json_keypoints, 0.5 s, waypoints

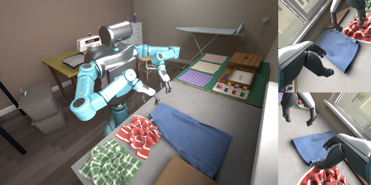R 464 -79 929, -1 11 -99, 92 38 3, 59, tips 15 10 125, 21 84 125, 4 84 125. L 464 88 928, 6 -3 -100, -93 37 -7, 59, tips 15 -10 124, 21 -84 125, 4 -84 125. Base. Camera 859 -586 1461, -56 59 -58, 76 65 -7
{"right": {"points": [465.8, -92.2, 1048.6, 427.5, -94.5, 928.2, 500.7, -64.3, 930.4], "thumb": [15.2, 9.9, 124.6], "index": [20.9, 84.2, 125.4], "middle": [4.4, 83.9, 125.2]}, "left": {"points": [456.5, 91.2, 1048.1, 427.4, 102.8, 925.6, 500.9, 73.2, 931.1], "thumb": [14.8, -9.9, 124.5], "index": [21.4, -84.3, 125.4], "middle": [3.8, -84.3, 125.5]}, "base": [0.0, 0.0, 0.000]}

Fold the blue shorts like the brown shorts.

{"right": {"points": [461.5, -66.3, 999.3, 426.6, -80.8, 878.7, 499.7, -50.0, 879.9], "thumb": [15.2, 10.9, 124.6], "index": [20.9, 83.2, 125.4], "middle": [3.4, 83.9, 125.2]}, "left": {"points": [458.7, 73.8, 999.8, 424.9, 86.1, 878.6, 499.6, 58.2, 881.2], "thumb": [14.9, -10.4, 124.4], "index": [21.4, -83.8, 125.4], "middle": [3.8, -83.3, 125.5]}, "base": [0.2, 0.1, 0.000]}
